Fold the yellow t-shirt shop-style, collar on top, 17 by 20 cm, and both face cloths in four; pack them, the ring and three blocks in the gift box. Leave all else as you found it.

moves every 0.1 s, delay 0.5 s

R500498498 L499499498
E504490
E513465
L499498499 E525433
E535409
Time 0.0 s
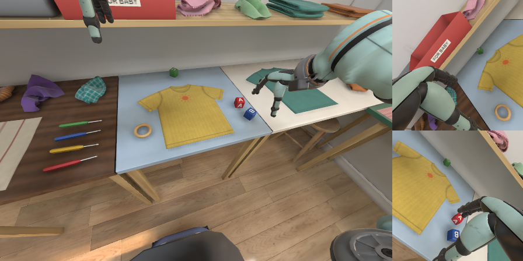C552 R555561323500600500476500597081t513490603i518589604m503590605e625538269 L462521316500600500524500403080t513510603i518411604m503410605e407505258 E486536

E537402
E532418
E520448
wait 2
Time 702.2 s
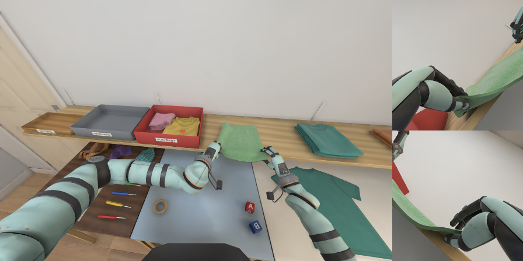C540 R573613340478540589490408539013t513526604i518552605m504552605e599620221 L524609342534569564468572439000t513469606i519457606m507459607e426588301 E500540

Rt500504500i500495500m500496500
Rt500504500i500494499m500495500
Rt500505500i500494498m500495500
Ri500494498m500495500
Rt500506498i499495498m500498499
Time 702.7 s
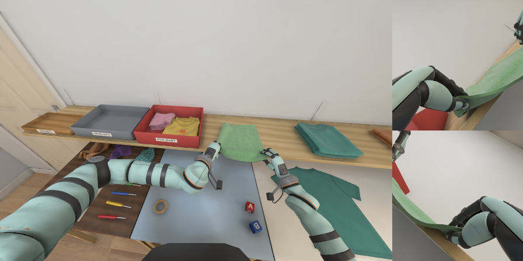C540 R573614339478540589490408539002t513531604i518545606m504546605e599620220 L524609342534569564467572439000t513469606i519457606m507459607e426588301 E500540

Rt501515495i498490496m500496497
Rt502522491i497485493m501493495
R499498499499500500500t502525490i498483493m501492496
R500496499498501500500 L499498499500498500500
R500494499497503499500t502524490 L499497498501497501500
R500490500495505497500 L500496498502495501500
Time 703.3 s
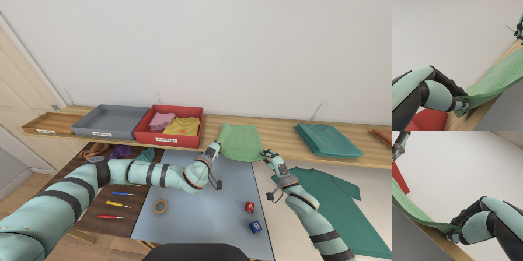C540 R573614339478540589490408539000t513530605i518543606m503542606e599620220 L524609342534569564468572439000t513469606i519457606m507459607e426588301 E500540

R501487501493506496500 L500494498503493501500
R501484500491507495500 L499492497503492502500
R501483500491507495500 L499490497503491502500
R500481500491507495500 L500488497504491502500
R500480500491508495500 L501487498504492502500
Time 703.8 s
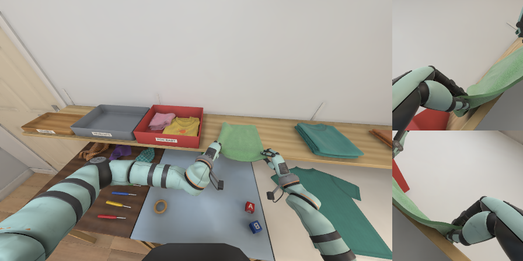C540 R573612340482545587490411544000t512531605i517542605m504541606e597621220 L524608342530569566470573438000t513469606i519457606m507459607e428590300 E500540

R500479499491506496500 L500486498501493502500e513502500
R499478499491504497500 L499484497499495502500
R499476499492502499500 L500480497496498501500
R499474498493501500500 L499476497494500501500
R499473497493500500500 L499473497493501501500
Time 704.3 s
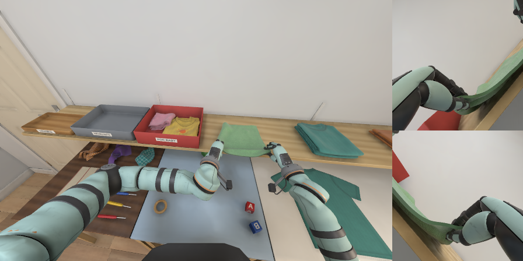C540 R574605340497559580489420559000t512531605i517542605m504541606e594624224 L524604341518566573476575439000t513469606i519457606m507459607e434595298 E500540

R499473497492499501500 L499471497493500501500e507492505
R499472497492499501500e513486531 L499470497493500500500e509491505
R499471497493500500500 L499470498493500500500e511493504
R498471497493500500500 L498471497493500501500e513494503
R499472497493500501500 L498472497494500501500e514493503
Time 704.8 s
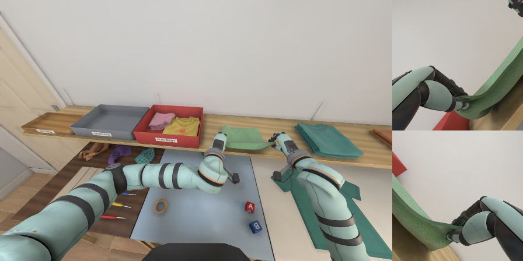C540 R575592340502572570490431572000t512531605i517542605m504541606e598621239 L524593340512572568476569432000t513469606i519457606m507459607e439594299 E500540

R499472497493499501500 L499472497494500501500e515492503
R499473497494499500500 L499473497494500501500e512486506
R499473497494500500500 L499473497494501500500e508479509
R499473498494500501500 L499473498495501500500e507477509
R498474498494499501500 L498475498495500501500e506476509
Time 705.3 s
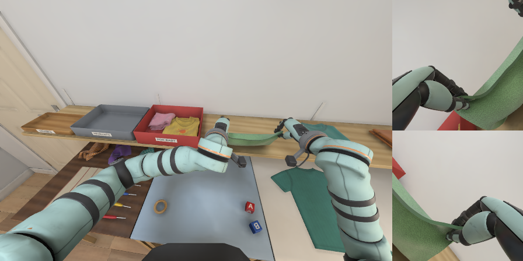C540 R575578338500581559491441580000t512531605i517542605m504541606e606612255 L524578339512581558475559423000t513469606i519457606m507459607e446590301 E500540

R498477497495499500500 L498477497495500501500e504475509
R499482497496500500500 L499482497496500500500e502479507
R499486498 L499486498497500500500e502486504
R499491498499500500500 Le500492502
hold
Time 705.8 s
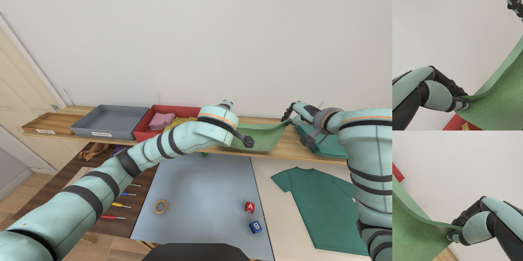C540 R575566337499586550491450586000t512531605i517542605m504541606e613599266 L524566338511586549474551418000t513469606i519457606m507459607e450582304 E500540

hold
hold
hold
hold
R498499499
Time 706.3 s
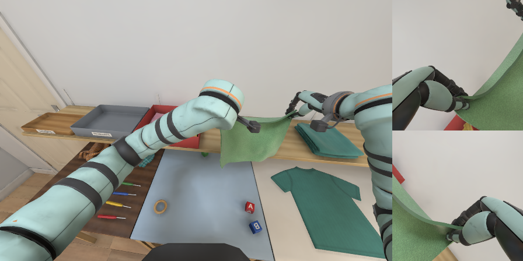C540 R575559336499589545491455589000t512531605i517542605m504541606e618587271 L524559337511589544473546415000t513469606i519457606m507459607e451573307 E500540

L498498498
hold
R498498498
hold
hold
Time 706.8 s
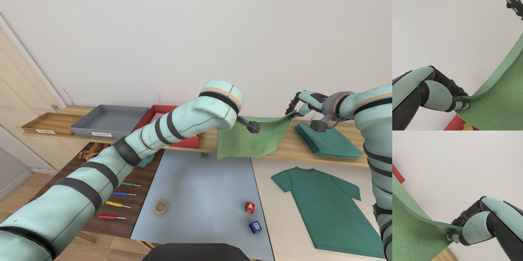C540 R575559337499589545490455589000t512531605i517542605m504541606e618587271 L524559338511589544473546415000t513469606i519457606m507459607e451573307 E500540

hold
hold
hold
hold
hold
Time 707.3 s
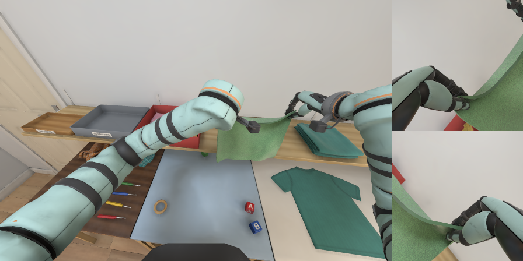C540 R574559336499589545490455589000t512531605i517542605m504541606e618587271 L523559337511589544473546415000t513469606i519457606m507459607e451573307 E500540

hold
hold
hold
hold
hold
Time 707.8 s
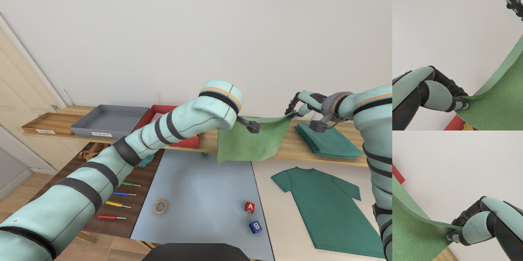C540 R574559336499589545490455589000t512531605i517542605m504541606e618587271 L523559337511589544473546415000t513469606i519457606m507459607e451573307 E500540

hold
hold
hold
hold
hold
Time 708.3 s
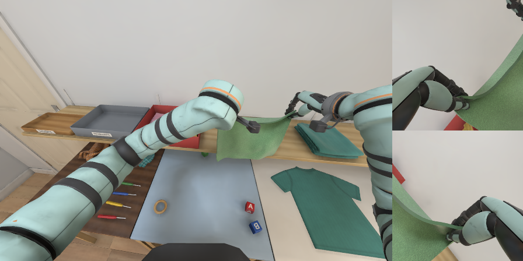C540 R574559336499589545490455589000t512531605i517542605m504541606e618587271 L523559337511589544473546415000t513469606i519457606m507459607e451573307 E500540

hold
hold
hold
hold
hold
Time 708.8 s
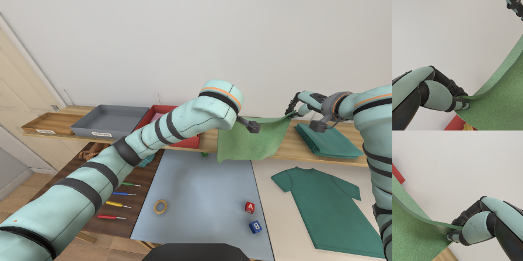C540 R574559336499589545490455589000t512531605i517542605m504541606e618587271 L523559337511589544473546415000t513469606i519457606m507459607e451573307 E500540

hold
hold
hold
hold
hold
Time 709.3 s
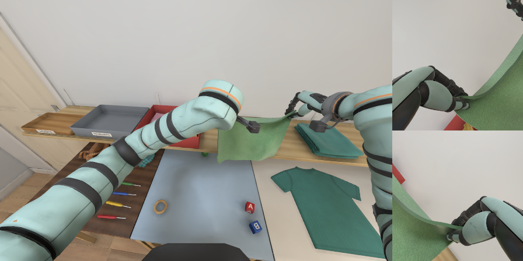C540 R574559336499589545490455589000t512531605i517542605m504541606e618587271 L523559337511589544473546415000t513469606i519457606m507459607e451573307 E500540

hold
hold
hold
hold
hold
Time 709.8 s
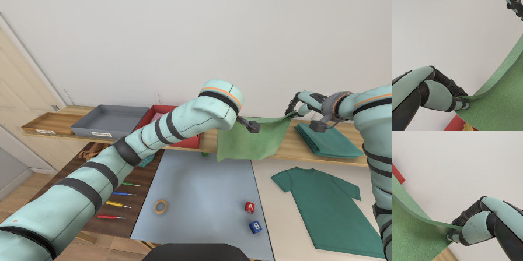C540 R574559336499589545490455589000t512531605i517542605m504541606e618587271 L523559337511589544473546415000t513469606i519457606m507459607e451573307 E500540

hold
hold
hold
R499496496 L499496496e500497501
R499494493 L499494493e500493502
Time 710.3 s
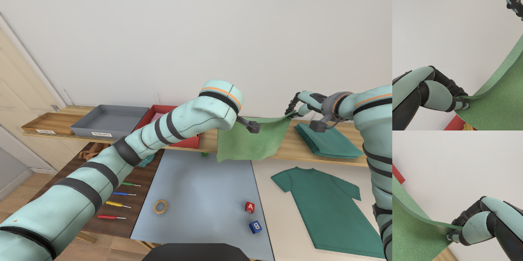C540 R574559336499589545490455589000t512531605i517542605m504541606e618587271 L523559337511589544473546415000t513469606i519457606m507459607e451573307 E500540

R498493490 L499493490e499490503
R498492488 L499492488e499490503
R499494488 L498494488e499491502
R499496490500499500500 L498496490e498492502
R498499492 L498499492e496493502
R498504494 L499504494e494495502
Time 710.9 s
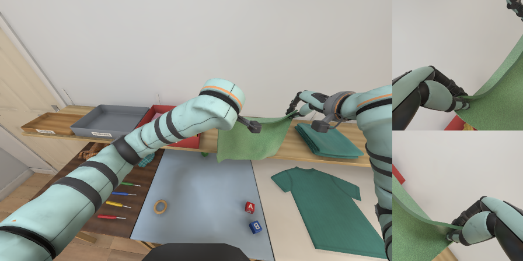C540 R574558335499589546490455589000t512531605i517542605m504541606e619585270 L524558336511589544473546415000t513469606i519457606m507459607e451570308 E500540

R499508496 L499508496e492495502
R499511497 L499512497e488494503
R499512498 L498512498e490498502
R498511499499500500500 L498510499499500500500
R499510501498500500500 L499510500498500500500
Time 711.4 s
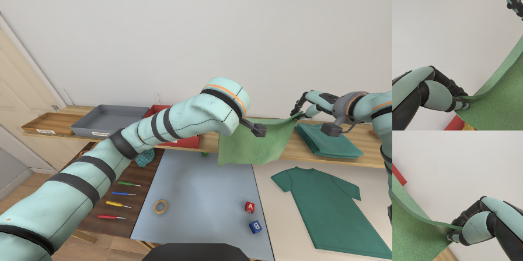C540 R574557330498589546490454588000t512531605i517542605m504541606e621584267 L523557331511589545473546415000t513469606i519457606m507459607e450566309 E500540

R499509502 L499510502498500500500
R499509503498500500500 L499509503498501500500
R498509504e493511500 L499509504498501500500
R498509505499500500500e492511501 L499509504
R499508505499500500500e494509500 L498508505499500500500
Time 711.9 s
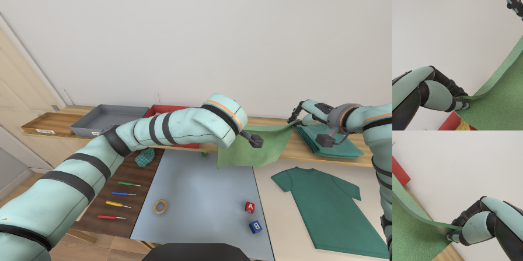C540 R574563330498589545490455589000t512531605i517542605m504541606e619591265 L523563331511589544473545415000t513469606i519457606m507459607e446566309 E500540

R499505503499500500500e495506501 L498505504
R499503502499500500500 L499503503499500500500
hold
hold
hold
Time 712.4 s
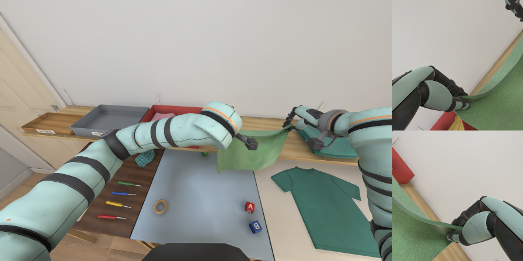C540 R574570332498591542490458590000t512531605i517542605m504541606e616596264 L524570333511591541473542414000t513469606i519457606m507459607e444569309 E500540

hold
hold
hold
hold
hold
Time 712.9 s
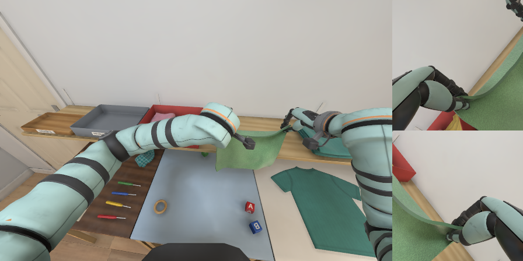C540 R574571334498591541490459591000t512531605i517542605m504541606e615597264 L524571335511591540473541413000t513469606i519457606m507459607e444569309 E500540

hold
hold
hold
hold
hold
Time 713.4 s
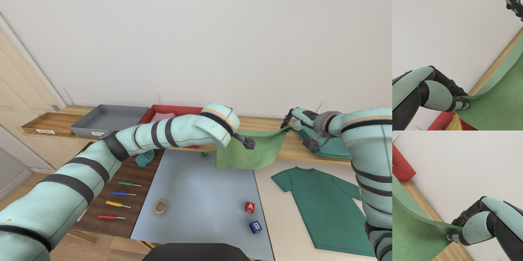C540 R574571334498591541490459591000t512531605i517542605m504541606e615597265 L524571335511591540473541413000t513469606i519457606m507459607e444569309 E500540

hold
Re510490494
Re521477487
Re526469483
Re524466483
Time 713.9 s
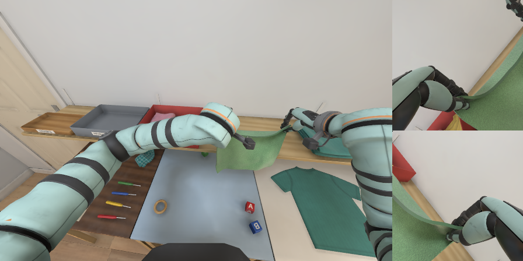C540 R574571334498591541490459591000t512531605i517542605m504541606e615597265 L524571335511591540473541413000t513469606i519457606m507459607e444569309 E500540

Re521465483
R498498498e515472486 L498498498
R498498497e508483491 L498499496
R498498494e504492494 L498499494
R498498492 L498498492
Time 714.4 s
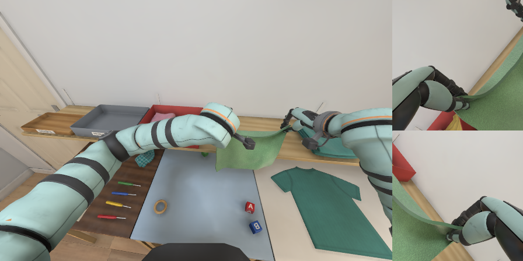C540 R575571334498591541490459591000t512531605i517542605m504541606e625584258 L524571335511591540473541413000t513469606i519457606m507459607e444569309 E500540

R499498491 L499497491
R499497490 L499497490
R499497490 L499498490
R498497490 L498498490
R498498490 L498498490
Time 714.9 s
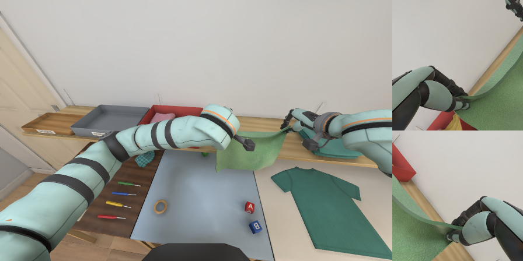C540 R574571333498591541490459591000t512531605i517542605m504541606e630576254 L523571334511591540473541413000t513469606i519457606m507459607e444570309 E500540

R499498491 L498498490
R508497490501504500500e512461471 L498499490
R505496490501503500500e514406455 L498498490
R496497489499498499500e502402464 L499497489e503497500
R491499490e493437481 L498498490e501492502
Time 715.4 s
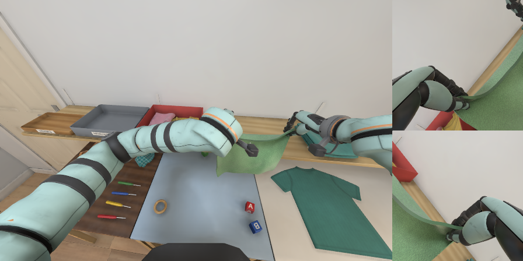C540 R574571328498591541490459590000t512531605i517542605m504541606e631574249 L523571329511591540473541413000t513469606i519457606m507459607e446570309 E500540

R492499493e493468490 L497499493e498490502
R495499497500499500500e496485494 L498499496e499489502
R499499499e499494496 L499498497e500491502
Re500498497
R500498498
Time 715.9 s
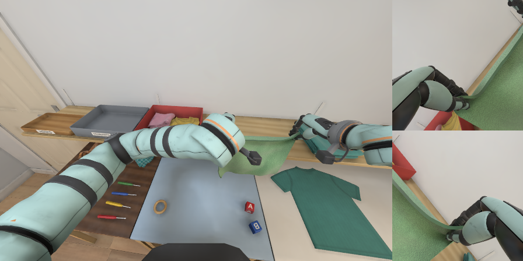C540 R575570323499591541491459591000t512531605i517542605m504541606e633540234 L523571324511591540472541413000t513469606i519457606m507459607e446569309 E500540

L499498498
hold
hold
hold
L498499499
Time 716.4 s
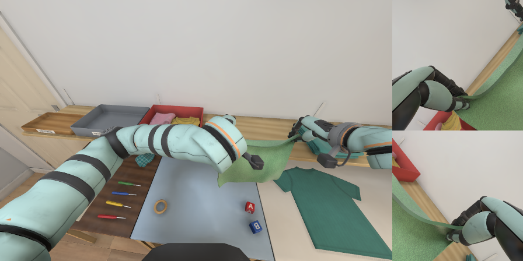C540 R574571322498591541490459591000t512531605i517542605m504541606e632536232 L523571322511591540473541413000t513469606i519457606m507459607e446566309 E500540

hold
hold
hold
hold
hold
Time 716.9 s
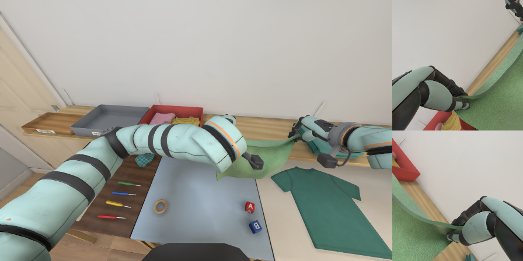C540 R574570322498591541490459591000t512531605i517542605m504541606e632536233 L523571322511591540473541413000t513469606i519457606m507459607e446566310 E500540

hold
hold
hold
hold
hold
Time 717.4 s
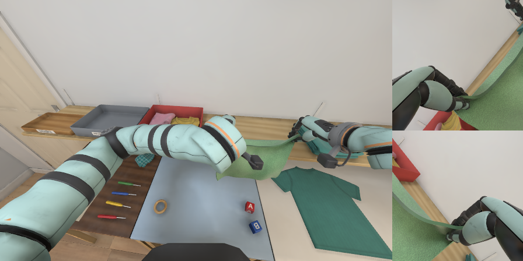C540 R574570322498591541490459591000t512531605i517542605m504541606e632536233 L523571322511591540473541413000t513469606i519457606m507459607e446566310 E500540

hold
hold
hold
hold
hold
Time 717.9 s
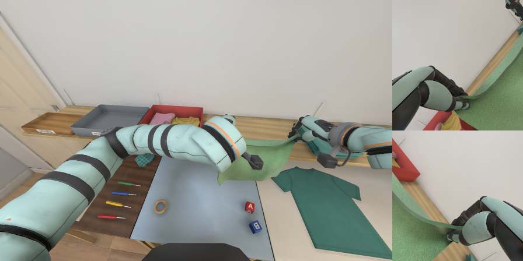C540 R574570322498591541490459591000t512531605i517542605m504541606e632536232 L523571322511591540473541413000t513469606i519457606m507459607e446566310 E500540

hold
hold
hold
hold
hold
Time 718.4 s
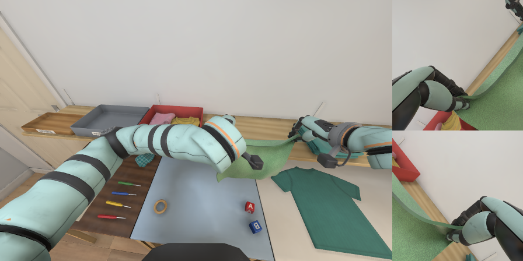C540 R574570322498591541490459591000t512531605i517542605m504541606e632536232 L523571322511591540473541413000t513469606i519457606m507459607e446566310 E500540

hold
hold
hold
hold
hold
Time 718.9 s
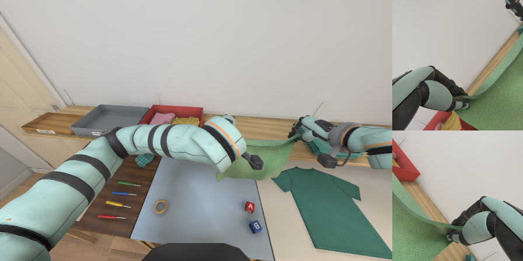C540 R574570322498591541490459591000t512531605i517542605m504541606e632536232 L523571322511591540473541413000t513469606i519457606m507459607e446566310 E500540

hold
hold
hold
hold
hold
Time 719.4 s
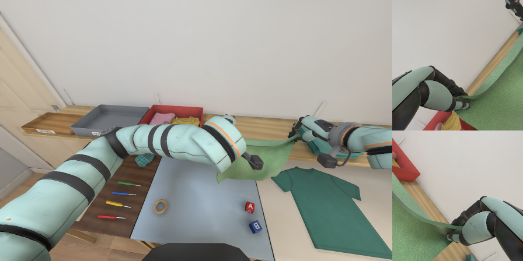C540 R574570322498591541490459591000t512531605i517542605m504541606e632536232 L523571322511591540473541413000t513469606i519457606m507459607e446566310 E500540

hold
hold
hold
hold
hold
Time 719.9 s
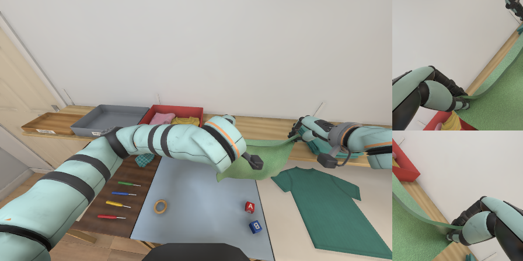C540 R574570322498591541490459591000t512531605i517542605m504541606e632536232 L523571322511591540473541413000t513469606i519457606m507459607e446566310 E500540

hold
R499501501 L499501501
R499504504 L499503505
R499506508 L499506509
R499507511 L499508511
